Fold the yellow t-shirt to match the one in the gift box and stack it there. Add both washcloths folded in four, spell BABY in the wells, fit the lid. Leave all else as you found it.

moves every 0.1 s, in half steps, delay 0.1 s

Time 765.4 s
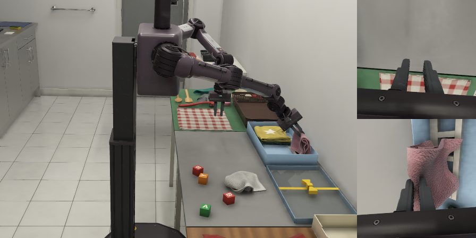C521 R658694718568573503427568496009e559611668 L561690764500600500400500495022e525586818

R468508493499500502500
R469508496
R468510498499500502500
R469510496500500504500
R470508494500500504500
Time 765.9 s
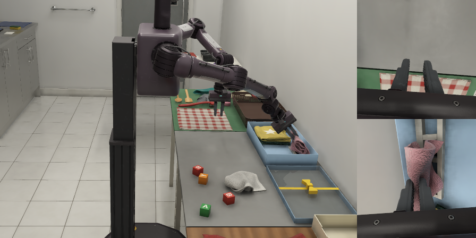C521 R651697717567574503426567496009e561610663 L561690764500600500400500495022e525586818

R470508494500500504500
R472508495500500506500
R471508497500500506500
R470508499500500506500
R482504497
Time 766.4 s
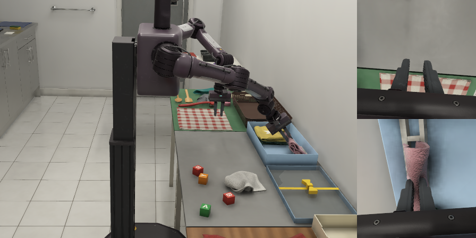C521 R644700717563578503422563496009e562610659 L561690764500600500400500495022e525586818

hold
hold
hold
hold
R486504497501500503500
R476510496500500504500
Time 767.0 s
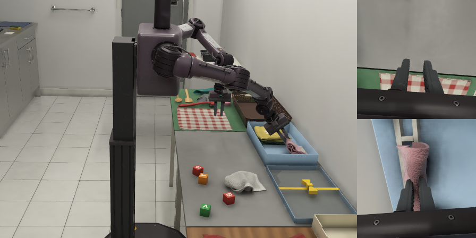C521 R642701717562579503421562496009e562610658 L561690764500600500400500495022e525586818

R470512494500500504500
R470510494500500504500e501500498
R472510495501500507500
R474510496501500507500
R476514496500500506500
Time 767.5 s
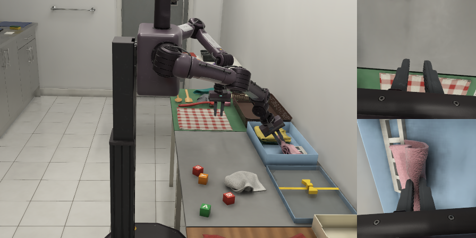C521 R635704716558581503419558496009e563610656 L561690764500600500400500495022e525586818

R477516497500500506500
R479516498500500506500
R480516496500500506500
R477516497500500506500
R480516496501500507500
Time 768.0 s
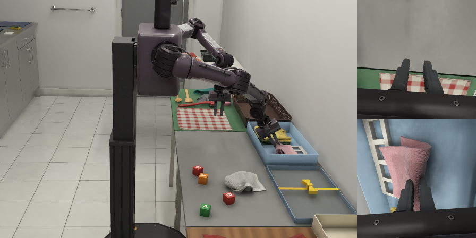C521 R630710716553585503415553496009e562612655 L561690764500600500400500495022e525586818

R484514498501500507500
R488512497500500506500
R488512497500500506500
R491512496
R491510496500500504500
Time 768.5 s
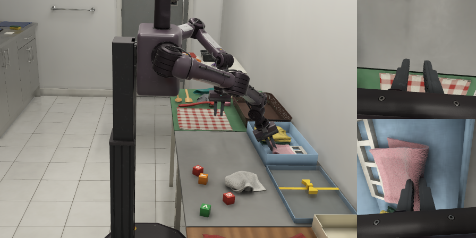C521 R626713716549587503413549496009e562614656 L561690764500600500400500495022e525586818

R490510498500500506500
R493506497
hold
hold
hold
R496500498500500500513
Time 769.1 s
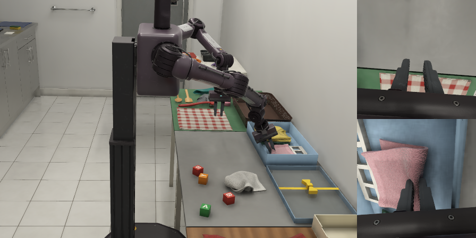C521 R625716716546589503411546496009e561615656 L561690764500600500400500495022e525586818

R494500498499500502514
R490494498
R490486498500500500515
R491482496500500500500
R491480496500500500503
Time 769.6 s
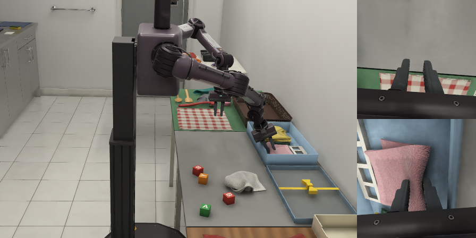C521 R624715716546589502411546495024e561615656 L561690764500600500400500495022e525586818

R490480498
R490480498
R493470497e506478496
R495458496
R496454498
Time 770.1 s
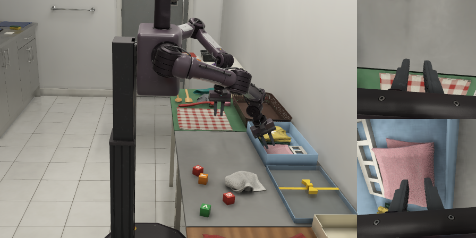C521 R622708715546589502411546495024e563611653 L561690764500600500400500495022e525586818

R494454498499500502503
R494452498
R496456498
R496474498
R497490497
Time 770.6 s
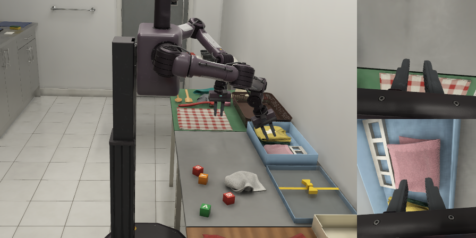C521 R621696715545589502411546495027e565604649 L561690764500600500400500495022e525586818

hold
hold
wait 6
R489492474499496502500
R483486447498494506503
R483482435497494507500
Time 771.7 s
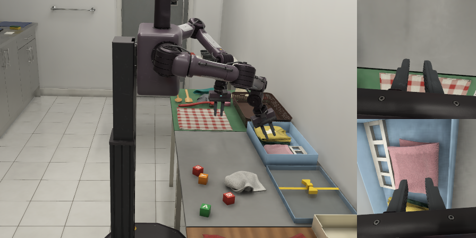C521 R620695710544590502410544493027e566602643 L561690764500600500400500495022e525586818

R483482437497492507500
R483484441497492507500e500478448
R483486446497494507500e498480458
R488490465
hold
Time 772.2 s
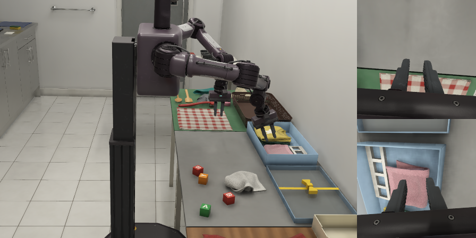C521 R616691697538592502409538487030e565598631 L561690764500600500400500495022e525586818

hold
hold
hold
hold
R492500477496484505500
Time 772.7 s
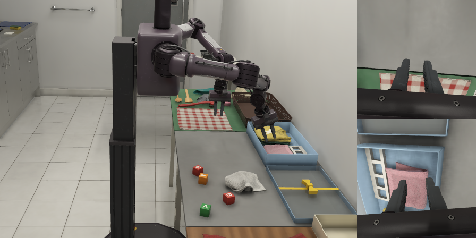C521 R616691696538592502408538486030e565597630 L561690764500600500400500495022e525586818

R488500456493470508500
R487500447491466507500
R484502450491466507500
R485502453490464509500
R485502453490464509500
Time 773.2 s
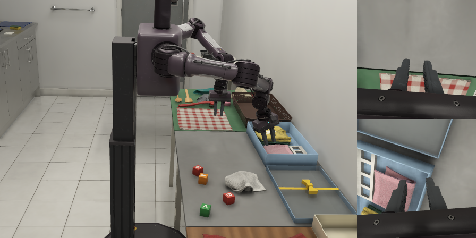C521 R613692685531595504414530459030e564594621 L561690764500600500400500495022e525586818

R486502451491466507500
R486502449491466507500e493482475
R484502448490466509500
R486500451490466509500
R486502451490466509500
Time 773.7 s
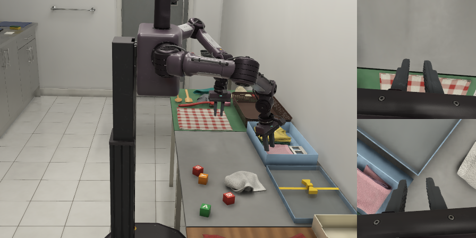C521 R609693671521598504433517428030e560589612 L561690764500600500400500495022e525586819

R484502448491466507503
R484502450491466507500
R486502449491466507500
R485508453495464507500
R485514453500464506503
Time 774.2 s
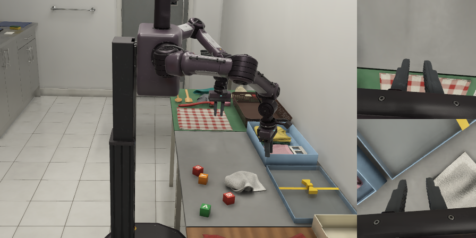C521 R606694658514599501456507410034e558586607 L561690764500600500400500495022e525586819

R485516453501464507500e490494483
R485516453501464507500e486502477
R484518455502462505500e485514474
R482518454502462505500e484516472
R484516455502464505500e486516477
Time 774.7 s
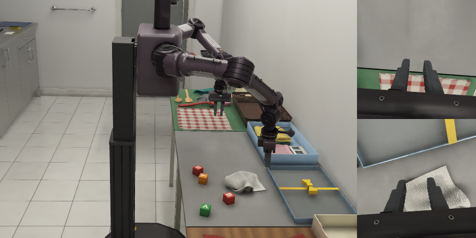C521 R602699646506600506490507401033e553587599 L561690764500600500400500495022e525586819

R482518454501464507500e489518480
R484516455501464507500e493514486
R486514455502466505500e490516487
R490510472501478503500e497514492
Re502508501
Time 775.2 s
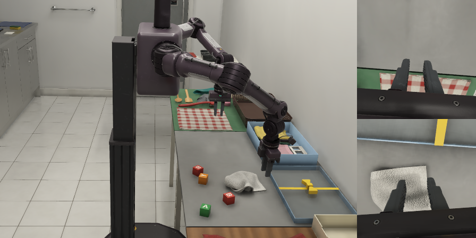C521 R598703634498600509521509403033e549591594 L561690764500600500400500495022e525585818

R496498500
hold
R497500501
R496512500
R491522501500498500497
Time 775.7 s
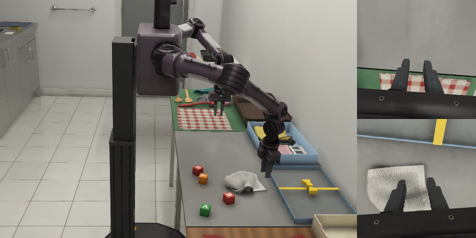C521 R598704634498600509523509403033e548591593 L561690764500600500400500495022e525586818

R490526503
R492526503
R490526503
R491526501498498499500
R494528500
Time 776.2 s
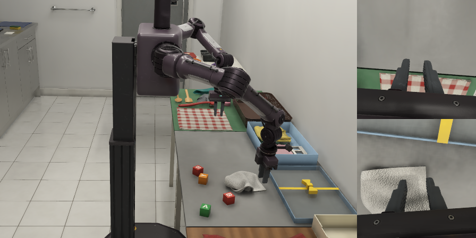C521 R596711634498600508524509403030e549595594 L561690764500600500400500495022e525586818

R497528501
R497528501
R498526499
R498516499
hold
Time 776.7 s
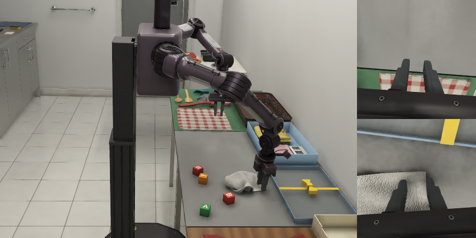C521 R596719634498600508524508403030e551599597 L561690764500600500400500495022e525586818

hold
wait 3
R499498502
hold
hold
R498498499
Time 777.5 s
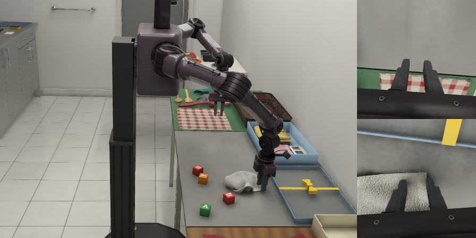C521 R596719634498600508524508403030e551600597 L561690764500600500400500495022e525586818

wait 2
R498502499
R498504499
R497504501
R497504501
R497506501
R498506499
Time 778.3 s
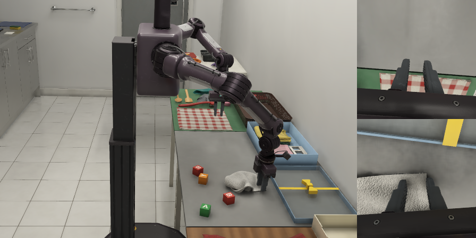C521 R596721635498600508524508403030e551601598 L561690764500600500400500495022e525586818

R498504499
R497506501
hold
hold
R498504499
